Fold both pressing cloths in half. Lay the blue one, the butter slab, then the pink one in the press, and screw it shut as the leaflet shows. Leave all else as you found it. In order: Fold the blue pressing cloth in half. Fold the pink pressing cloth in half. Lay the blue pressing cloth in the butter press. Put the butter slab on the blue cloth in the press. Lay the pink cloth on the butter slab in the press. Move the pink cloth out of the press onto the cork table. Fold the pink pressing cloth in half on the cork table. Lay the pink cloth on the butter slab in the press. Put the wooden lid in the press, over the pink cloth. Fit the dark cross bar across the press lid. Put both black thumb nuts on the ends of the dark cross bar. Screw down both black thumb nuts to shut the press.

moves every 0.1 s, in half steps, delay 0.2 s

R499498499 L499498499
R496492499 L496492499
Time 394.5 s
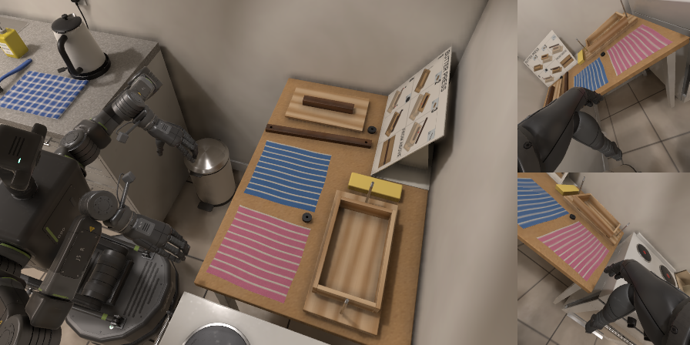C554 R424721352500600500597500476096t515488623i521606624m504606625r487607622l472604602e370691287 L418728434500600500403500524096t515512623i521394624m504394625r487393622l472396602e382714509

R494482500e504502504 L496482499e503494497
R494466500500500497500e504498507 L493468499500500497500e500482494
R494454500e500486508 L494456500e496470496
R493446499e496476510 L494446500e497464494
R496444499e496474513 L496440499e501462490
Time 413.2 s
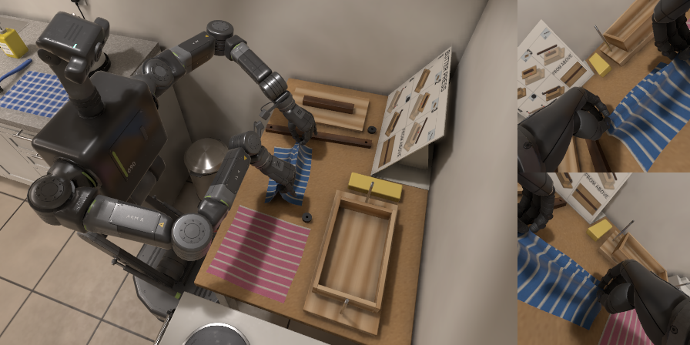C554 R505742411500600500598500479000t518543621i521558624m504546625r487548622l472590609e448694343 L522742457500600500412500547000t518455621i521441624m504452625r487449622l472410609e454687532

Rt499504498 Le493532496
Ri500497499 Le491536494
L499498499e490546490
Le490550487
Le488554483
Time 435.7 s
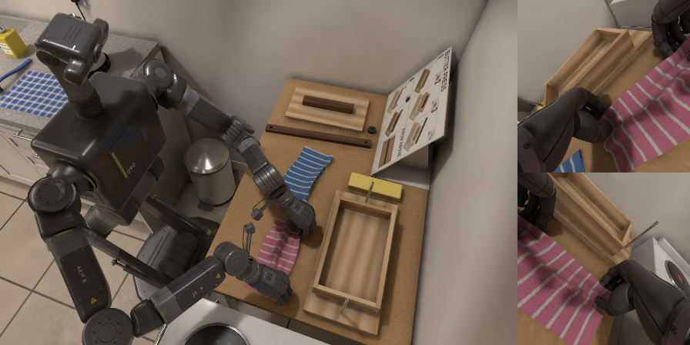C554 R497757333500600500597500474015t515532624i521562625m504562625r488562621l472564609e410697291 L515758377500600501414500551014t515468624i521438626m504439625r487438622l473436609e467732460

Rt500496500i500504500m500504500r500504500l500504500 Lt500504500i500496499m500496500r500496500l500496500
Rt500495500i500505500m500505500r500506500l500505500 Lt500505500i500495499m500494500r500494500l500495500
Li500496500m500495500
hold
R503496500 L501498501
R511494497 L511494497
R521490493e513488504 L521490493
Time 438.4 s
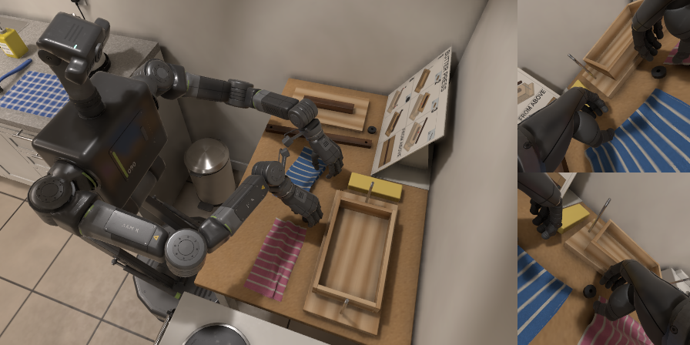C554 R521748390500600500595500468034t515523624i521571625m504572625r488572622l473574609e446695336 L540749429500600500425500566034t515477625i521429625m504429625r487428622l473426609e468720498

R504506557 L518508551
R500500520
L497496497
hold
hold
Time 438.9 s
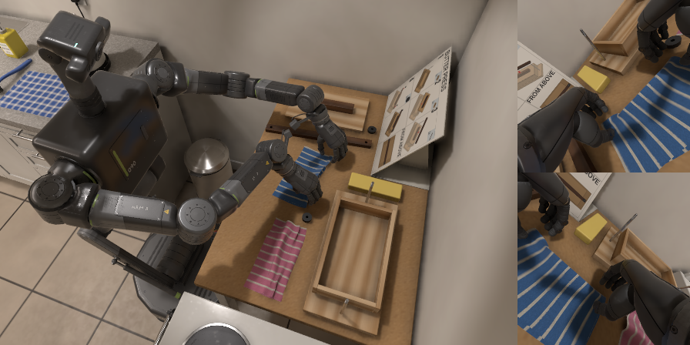C554 R523752408500600500594500467034t515523624i521571625m504572625r488572622l473574609e449696354 L546752446500600499427500569034t515477625i521429625m504429625r487428622l473426609e466717505

hold
hold
hold
R496496499
hold
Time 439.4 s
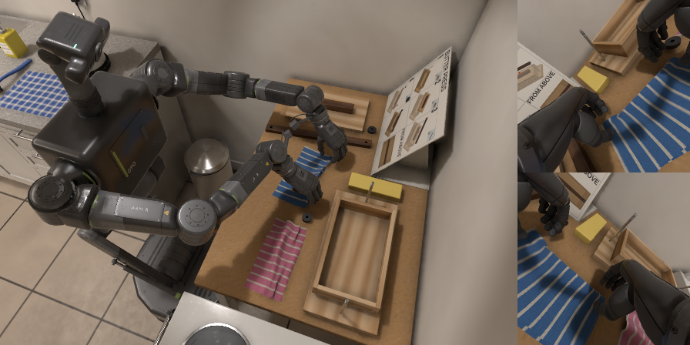C554 R523751408500600500594500467034t515523624i521571625m504572625r488572622l473574609e449696354 L546752446500600500427500569034t515477625i521429625m504429625r487428622l473426609e466717505

hold
hold
R497500500 L499500499
R496510499500502500500 L500508497500502500500
R494522500500504500500 L499518496500504500500
R493528502 L497524497
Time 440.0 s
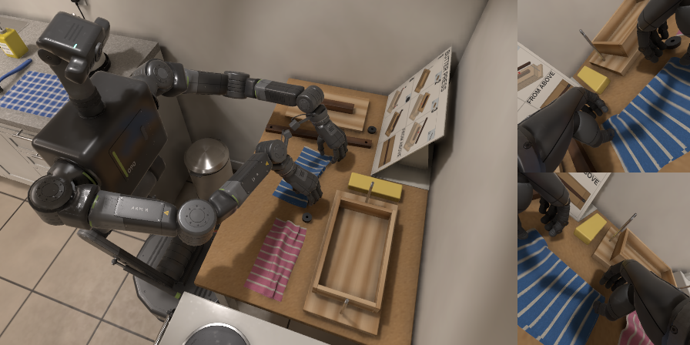C554 R523752408500600500594500467034t515523624i521571625m504572625r488572622l473574609e449696354 L546752445500600500427500569034t515477625i521429625m504429625r487428622l473426609e466717505

R493526502500504500500 L497522497501504499500
R494516500 L497514497
R496508499 L497506497
R497504497 L497504500
R497504497 L499502499
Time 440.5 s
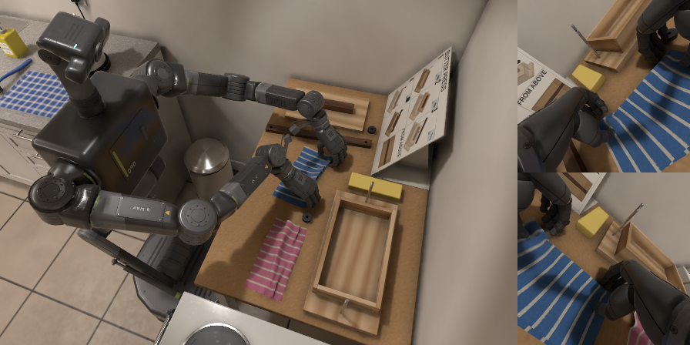C554 R522757408500600500593500464034t515523624i521571625m504572625r488572622l473574609e448699356 L546757445500600500430500571034t515477625i521429625m504429625r487428622l473426609e465719504

R499504499 L499504499
R497504500t500503500i500498500m500497500r500497500l500497500 L497502500t500495500i500503500m500503500r500504500l500503500
R494504500t500505500i500496500m500496500r500495500l500495500 L496504501t500494500i500505500m500505500r500506500l500504500
R492504500m500496500l500495500 L494504503t500494500i500505500l500504500
R492504500t500504500i500496500m500496500r500495500l500495500 L494504503t500493499i500505500m500505500r500506500l500505500
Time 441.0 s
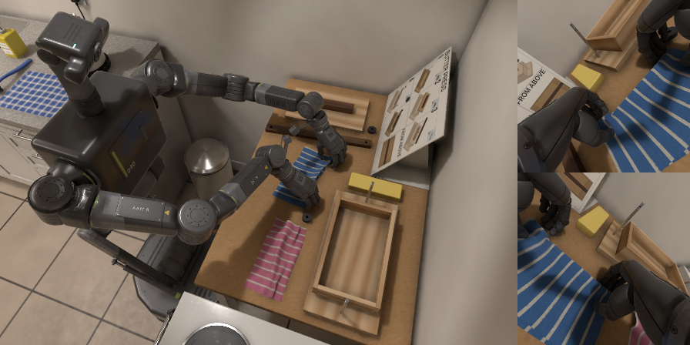C554 R522758408500600500593500464032t515523624i521570625m504570625r488570622l473572609e448700356 L546758445501600500430500571031t515476625i521430625m504430625r487430622l473427609e465719503

R494504500t500503500i500496500m500496500r500495500l500495500 L493504504t500493499i500505500m500505500r500506500l500505500
R493504499t500503500i500496500m500496500r500495500l500495500 L493504504i500505500m500505500r500506500l500505500
R492504500i500496500m500496500r500495500l500495500 L494502503t500495500i500505500m500505500r500506500l500506500
R492504500t501503500i500496500m500496500r500495500l500495500 L494502503t500496500i500506500m500505500r500506500l500506500
R492504500i500496500m500496500r500495500l500495500 L493504504t500495500i500506500m500505500r500506500l500506500
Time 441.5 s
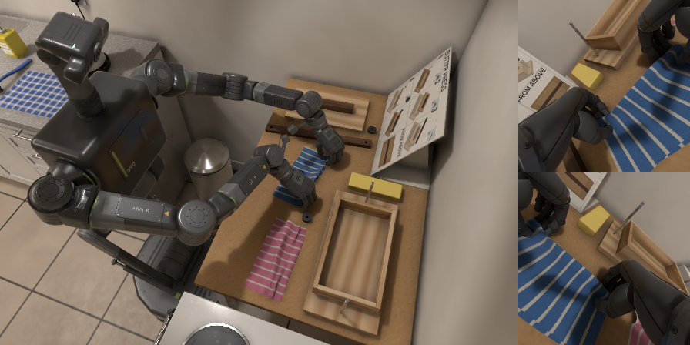C554 R520758409500600500593500464020t515529624i521564625m504564625r488562622l472564609e448700356 L545758446501600500430500571017t515470624i521438626m504438625r487440622l473435609e464719505

R492504500t500502501i500495500m500495500r500495500l500495500 L493504504t500494500i500506500m500505500r500506500l500506500
R490504502t500502501i500494500m500495500r500495500l500495500 L493504504t500494500i500507500m500505500r500506499l500506500
R487504502t500503500i500493499m500495500r500495500l500495500 L492504506t500494500i500508499m500505500r500506499l500506500
R487506502t500504500i500491499m500495500r500495500l500495500 L492506506t500493499i500510498m500505500r500505500l500506500
R489504503t500505500i500490499m500495500r500495500l500495500 Lt500492499m500506499l500506500
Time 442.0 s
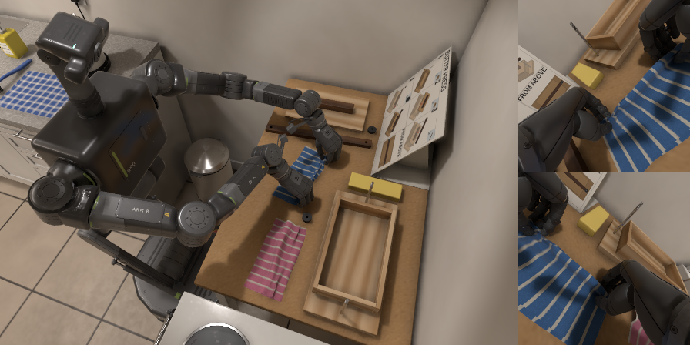C554 R519758409501600500593499463012t515533624i521563627m504557625r488555622l472557609e448700355 L544758447501600500430501571007t515465625i521442627m504445626r487449622l472444610e463719506

Rm500495500r500495500l501495500 Lt500495500i499505499m500506500
Rt500504500i499488498m500495500r500496500 Lt501496499i499506498m500502499
Rt500505500i499489497m500495500 L496506501t501489496i499509497m500503498
Rt500506500m500495500l500499500 Lt502482494i499512496m500505497
Rt500503499i500495498m501497499 Lt502479492i498513495
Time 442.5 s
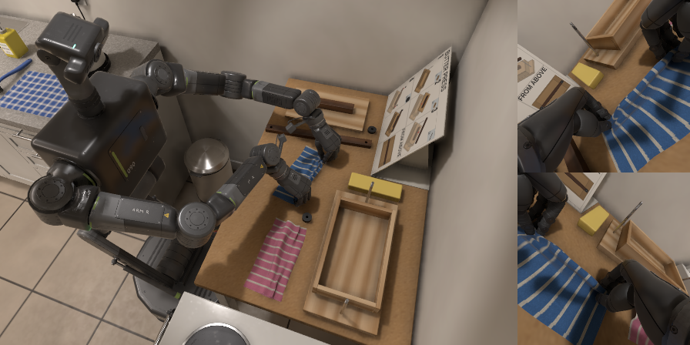C554 R518758409501600500593499463000t515538625i521555627m504551626r488548622l473550609e448701355 L544758447501600500430501571000t514462626i521448626m504449626r487453622l472451610e463719507

Rt501510497i499491497m501495498
Rt501516494i499488496m501493497 Lt502480493m501506497
R497504500t502519493i498486495m501493496 L497504503
R497502500 L497502503
R496492501 L496492501
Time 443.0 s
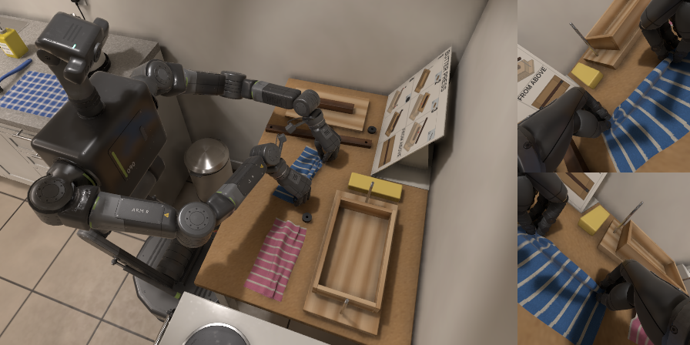C554 R518758410501600500593499464000t515538625i522552626m504550627r488547622l472549609e448700355 L543758447501600500430501571000t514461625i521448626m503449626r487453622l472451610e462719507

R497478503 L494478500
R499460504 L493460499500500500500
R497444503 L493442499
R496436501 L494434497
R499432499 L497432497
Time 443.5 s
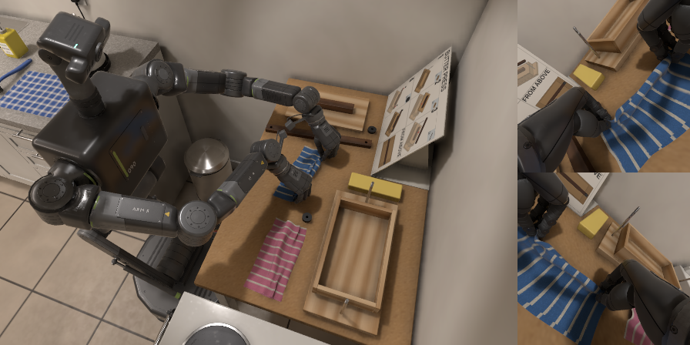C554 R519753411500600500593500464000t515538625i521551626m505549626r488547622l472549609e448699355 L543753448500600500430500571000t514460625i520448626m504450626r487453622l472451610e463718508

R497448500 L497448497
R499472499 L497472500
hold
hold
R496498499
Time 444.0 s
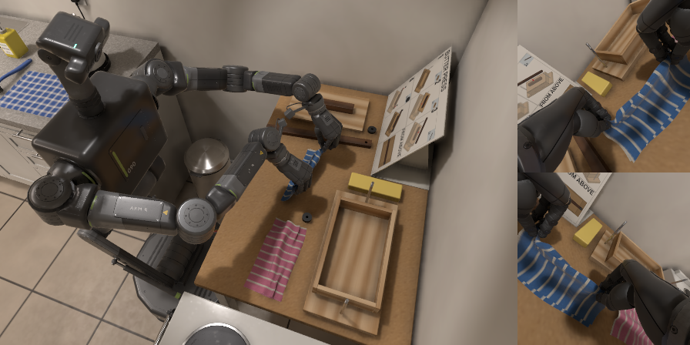C554 R518742411500600500593500464000t515538625i521551626m505549626r488547622l472549609e450693353 L542742448500600500430500571000t514460625i520449626m504450626r487453622l472451610e465714509

hold
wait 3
L497498497
R497498497 L497496494
hold
hold
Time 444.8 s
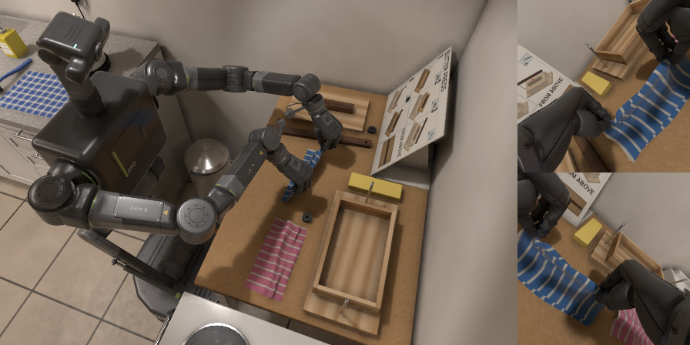C554 R518742411500600500593500464000t515538625i521551626m505549626r488547622l472549609e450693353 L542742447500600500430500571000t514460625i520449626m504450626r487453622l472451610e465714509

L497498500
R499498499
R498490493e501490496 L496490496
R495462473e502476475 L493460476
R496432452e504448450 L489430453
R495416439e503436445 L486414442
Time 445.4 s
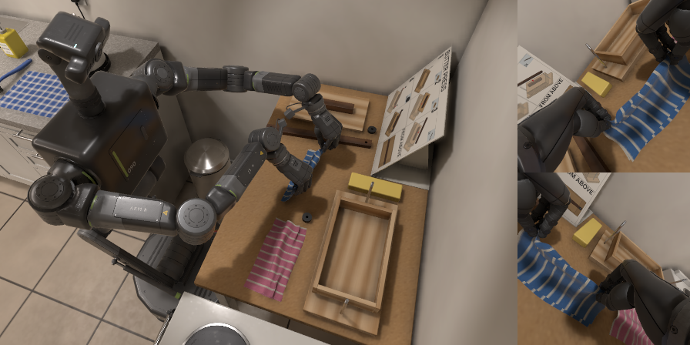C554 R518741410500600500593500464000t515538625i521551626m505549626r488547622l472549609e450693353 L542741447500600500430500571000t514460625i520449626m504450626r487453622l472451610e465714508

R495414436e498430442 L485414438
R493420435500498500500e492444442 L485420438500498500500
R495428428500496500500e486458439 L483428431500496500500
R495442417500492500500e478472428 L482442421500492500500
R494456408500488500500 L479456413500490500500
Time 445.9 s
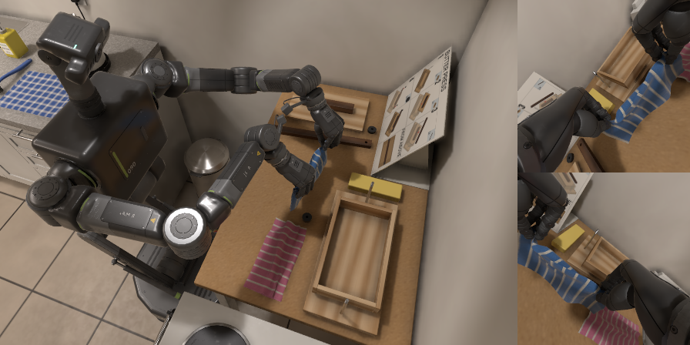C554 R518721394501600500593499465000t515538625i521551626m505549626r488547622l472549609e450679338 L539721432500600500429500570000t514460625i520449626m504450626r487453622l472451610e474709500

R493472401500486500500 L477472406500486500500
R494482400500486500500 L477480403500486500500
R493486398500486500500 L477486403500484500500
R494486400500484500500 L480486406499484499500
R500486402500484500500e455496440 L487486407499486499500
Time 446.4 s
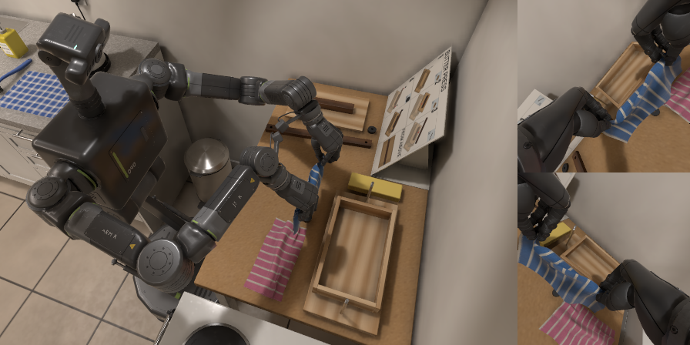C554 R517713370501600500597499475000t515538625i521551626m505549626r488547622l472549609e442675319 L535713409500600500422500563000t514460625i520449626m504450626r487453622l472451610e482707483

R513488409500488500500e463496455 L499488412500488497500
R533490423500492497500e480500478 L523490428499490496500
R551496441500494494500e499504499 L544494443497494494500
R564496459498496493500e516502518 L562496462496496496500
R566500472498500493500e524500529 L565502474497500494500
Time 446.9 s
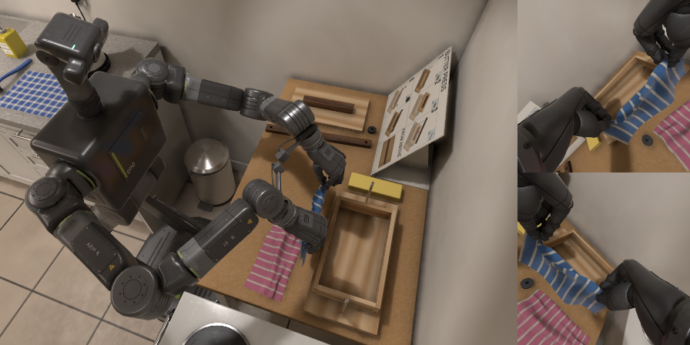C554 R521710348502600500599498485000t515538625i521551626m505549626r488547622l472549609e432675306 L536710387502600499415502553000t514460625i520449626m504450626r487453622l472451610e486703464

R556514482498500493500 L556516482496500493500
R539534488498500493500 L539534488496500493500
R518552493 L520550494
R506560497499500496500 L506560500497500494500
R499562499500500494500 L500562500497500494500
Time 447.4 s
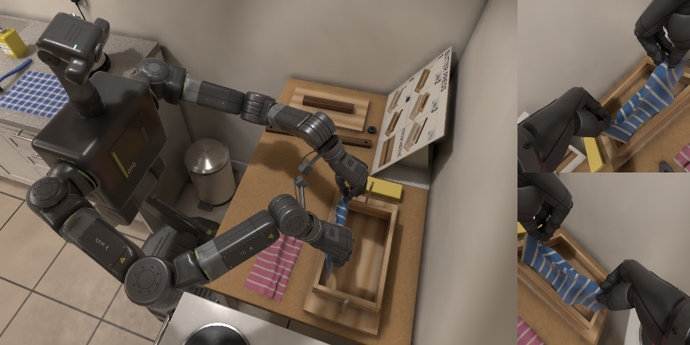C554 R536715342507600499599493487000t515538625i521551626m505549626r488547622l472549609e436677311 L550715381506600497415507553000t514460625i520449626m504450626r487453622l472451610e487700456

R501562499498502493500 L503562500497500494500
R514558494498502490500 L515558496496500493500
R528554491498500487500 L528556491493500490500
R537550485497500486500 L535552487491500489500
R539550485497500486500e512524525 L538550487493500487500
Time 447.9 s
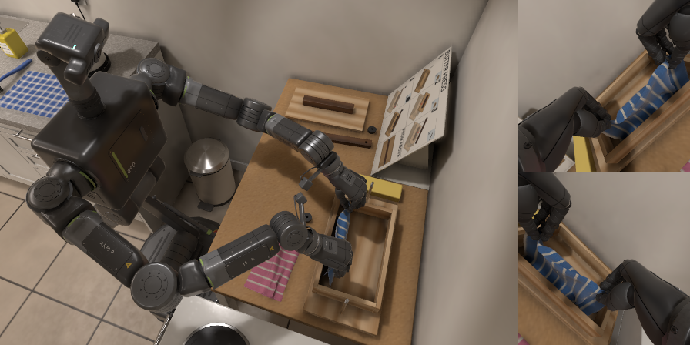C554 R538731340512599498598487486000t515538625i521551626m505549626r488547622l472549609e436686311 L553731380511599494416512552000t514460625i520449626m504450626r487453622l472451610e483709458

R538548487497500486500 L539546485493500487500
R537544485498500487500 L538544487494500489500
R534538488498500490500 L534538488494500492500
R531534488500500492500 L530534490496500493500
R527528490 L525528491
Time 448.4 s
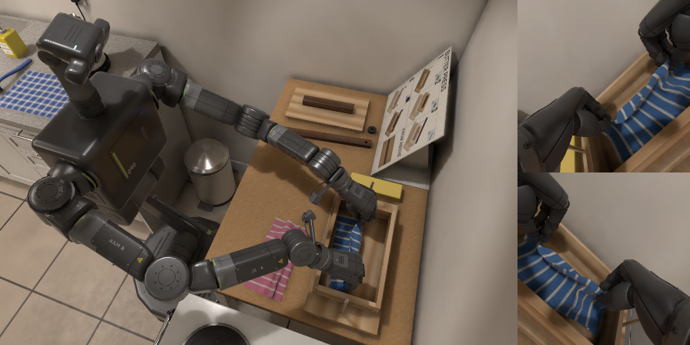C554 R549744337523597497596477487000t515538625i520551626m505549626r488547622l472549609e438693318 L563744376520597488418523552000t514460625i520449626m504450626r487453622l472451610e481712454

R520524491t502519493i499488496m500494497 L521522493
R510512496t501513495i500494497m500499498r499504500l499504500 L511512494t503488495i500507497m500501498r500496500l500496500
R501502499t501502498i501506501m499506499r500508500l500507500 Lt502499498i501497499m500494499r500492500l500491500
Rt500496499i501509500m500511500r500512500l499515501 L497498500t501506500i501491500m500490500r500488500l500490500
Rt501495499i500511499m500511500r500510500l501507500 Lt501507500i500490500m501490501r500489500l500489500
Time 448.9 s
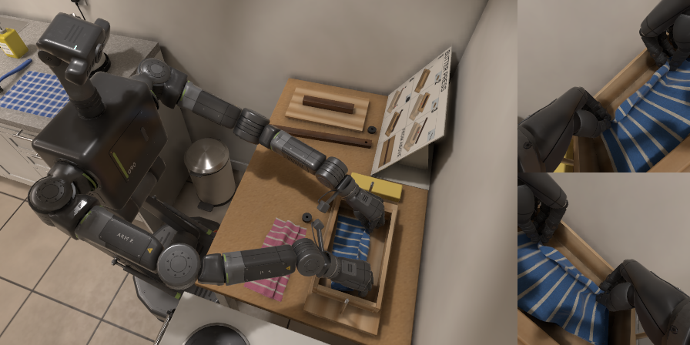C554 R555750334525597497596474487000t515537625i521551626m504550625r487549622l472551609e442696327 L569750374522597486418526551000t514460625i521448626m504449625r487451622l472450610e481711447

Ri500510498l500506500 Lt501507501i500493500m500494501r500493500l500494500
Ri500504499m500502500r500503500l501502499 Li500498500m500499500l500496500
Rt500500501 Lt500501500
Rt500502500i500501500r500498500l500499500
Rt500509498i500498499m500498499r500497500l500497500
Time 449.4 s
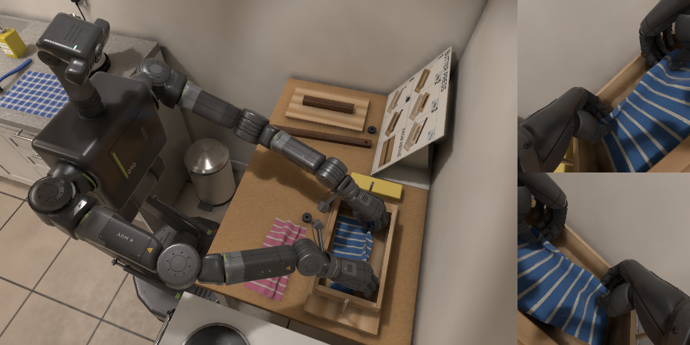C554 R555750334526597497596474487014t515533624i521562625m504561625r487561622l472562609e442696327 L569750374522597486418526551013t515467625i521439626m504439626r487439622l472438610e481711447

R496496504t501515496i500495499m500496499r500496500l500496500 L497496503
Rt500498500i500499501m500500501r500502500l500502500
Rm500501501
Rt499490502
hold
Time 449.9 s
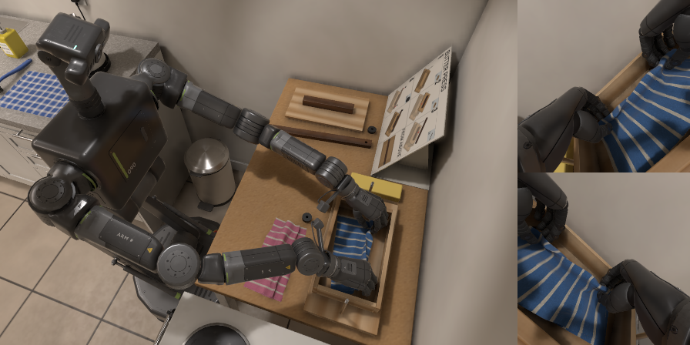C554 R555750335526597497596474487004t516540623i521559625m504559625r488559622l472561609e442696327 L569750375522597486418526551012t515467624i521439626m504440625r487439622l472437610e481711447

Rt500499501
Rt500499501m500501500
Rt500497500i500503500m500503500r500503500l500503500 Lt500503500i500497500m500497500r500497500l500497500
Rm500503500
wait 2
R494486500 L496486501
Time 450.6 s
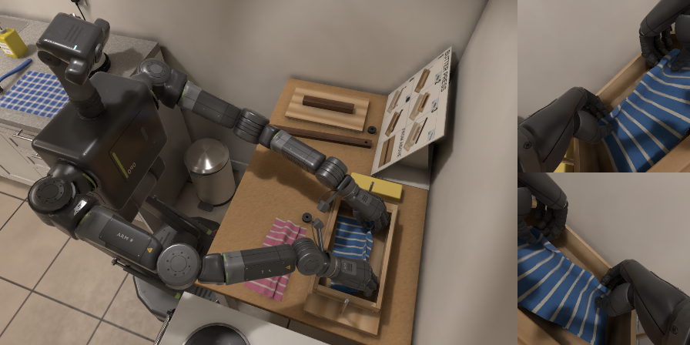C554 R555750335526597497596474487016t515531624i521563625m504562626r487563622l472565609e442696327 L569750375522597486418526551016t515469624i521437626m504438625r487437622l472435610e481711447

R492470503 L492468503
R492454503 L490448499
R493448502 L489434489
R496448501 L485438469
R497450500 L479454447
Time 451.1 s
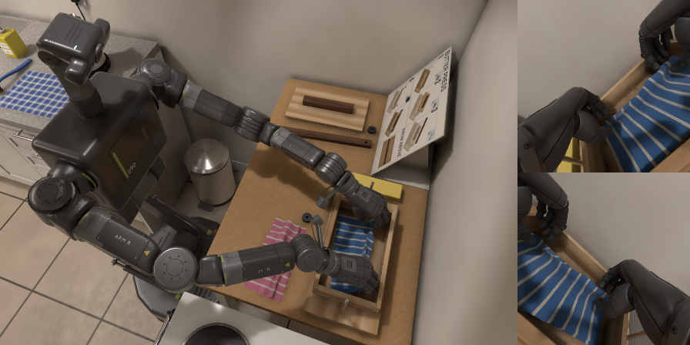C554 R554744335526597497596474487018t515530624i521563625m504563626r487564622l472566609e441694324 L568743374522597486418526551018t515470624i521436626m504437625r487436622l472434610e482710449

R497462500 L479474449
R497480500 L487488470
R497492500 L494496494
hold
hold
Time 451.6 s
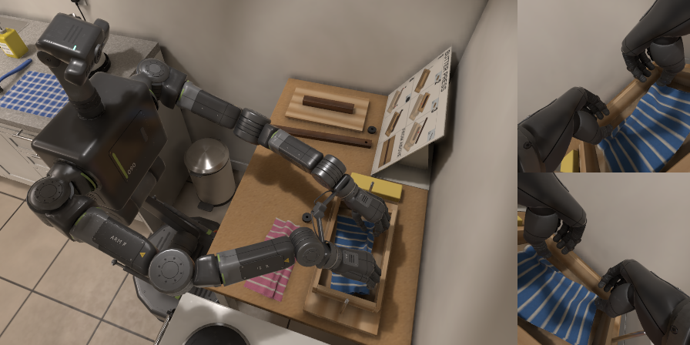C554 R554736335526597497596474487018t515530624i521563625m504563626r487564622l472566609e441690321 L565735365522597487418526551018t515470624i521436626m504437625r487436622l472434610e482706443

hold
hold
B503504500
B510514501
B519527503
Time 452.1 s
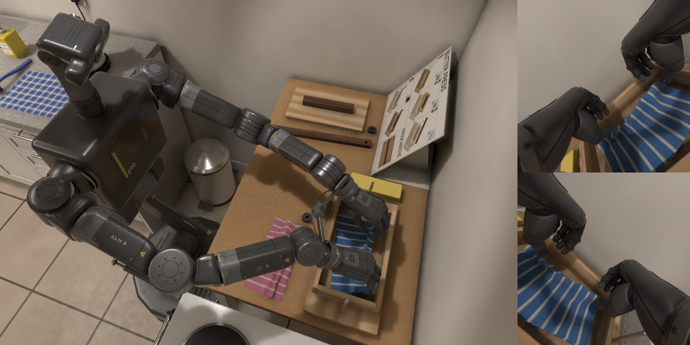C554 R554735335526597497596474487018t515530624i521563625m504563626r487564622l472566609e441690321 L565735365522597486418526551018t515470624i521436626m504437625r487436622l472434610e482706443

B527538504
B531545505
B533547505
B530544505
B525536504
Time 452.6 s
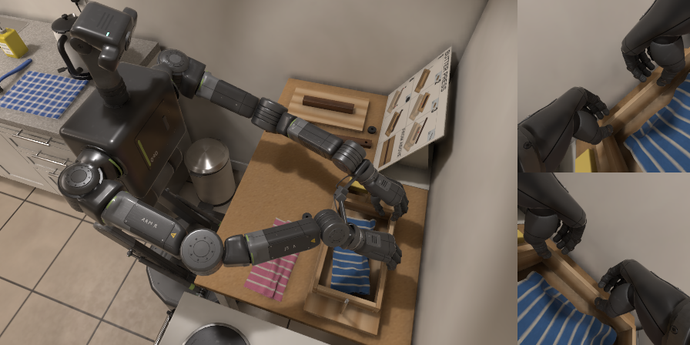C554 R572736349526597497596474488018t515530624i521563625m504563626r487564622l472566609e457690333 L583736380522597487417526550018t515470624i521436626m504437625r487436622l472434610e496706454

B516523502
B507509501
hold
hold
hold
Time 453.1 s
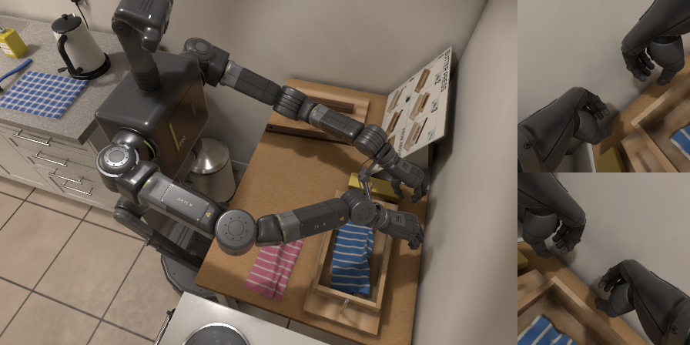C554 R587736360526597497596474489018t515530624i521563625m504563626r487564622l472566609e473690343 L597736391522597487417526549018t515470624i521436626m504437625r487436622l472434610e512706466

hold
hold
hold
hold
hold
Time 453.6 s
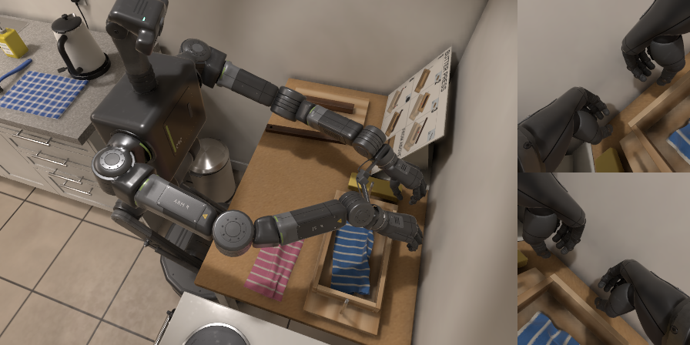C554 R586736360526597497596474489018t515530624i521563625m504563626r487564622l472566609e473690343 L596736390522597487417526549018t515470624i521436626m504437625r487436622l472434610e511706465

hold
hold
R475472500500500503500t500495500i500505500m500506500r500505500l500505500 L497452503t500505500i500495500m500495500r500495500l501495500
R449448501t500492500i500508500m500508500r500508500l500508500 L492408506500504500500t500510500i500490500m500489500r500490500l501490500
R419450494501502504500 L466394523503516500500t500515500i500485500m500485500r500488500l500486500
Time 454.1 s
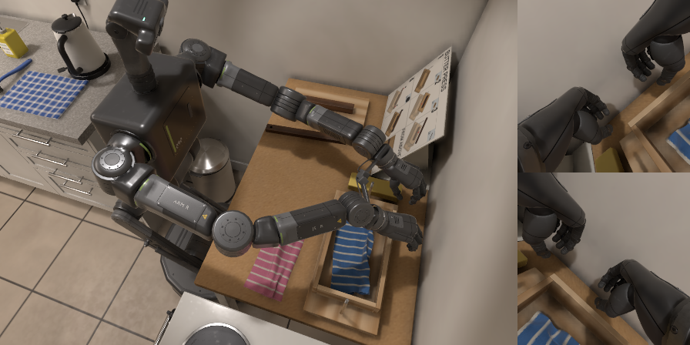C554 R585735359526597497596474489019t515530624i521564625m504563626r487564622l472566609e473690343 L596735390522597487417526549018t515470624i521436626m504437625r487436622l472434610e511706466

R398476496502502507500 L437422545506530503500t500518500i500483500m500483500r500487500l500483500
R390494496502504510500e442496427 L417456562509540503500t500517500i500484500m500484500r500485500l500484499
R391498497502502510500 L411482569510546504500r500487500
R391500497503502511500 L406496574510550504500
R390500496503502511500 L405500575509550506500
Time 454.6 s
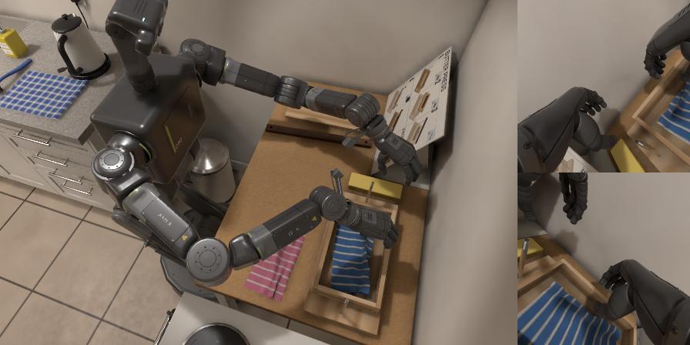C554 R563728358521598497597479487034t515522624i521571625m504571626r487572622l472574609e462688326 L583716399519597487429523567063t515492625i521414626m504414626r487416622l472411609e514705477

R390500496500502511500 L402500572509550506500
R388498495500502511500 L402500572511550505500
R388500495502504510500e437490459 L404500574511552505500e483500578
R391504492503504511500 L409506571511554505500
R397512483503502511500 L444526555511558505500
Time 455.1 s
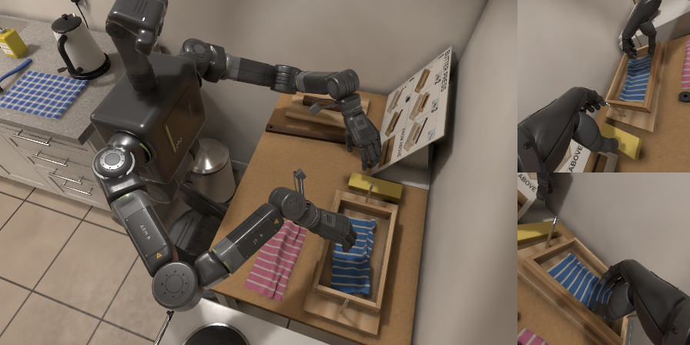C554 R536728357513599498598487484034t515522624i521571625m504571626r487572622l472574609e446688312 L559716417511599489464514592069t515496625i521411626m504411625r487411622l473410609e511710500

R402524472502502510500 L486552534513562507500
R413542455502502510500 L535568507510554507500
R428552444502502510500 L569568481507540504500
R445558439 L580566469506530503500
R457556441501500504500 L576560471506526500500
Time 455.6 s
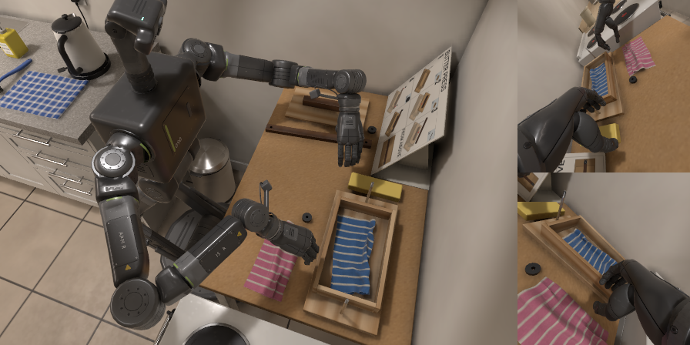C554 R512734350505600499598495482034t515522624i521571625m504571626r487572622l472574609e427687303 L554727426502600495510505599069t515496625i521411626m504411625r487411622l473410609e509709506

R465548450500500503500 L563550478506522500500
R473536462500502503500 L549538484504518499500
R480528472 L539530488501514499500
R483526475500500503500 L537528491501512499500
R481526473500500503500 L531524491503510500500
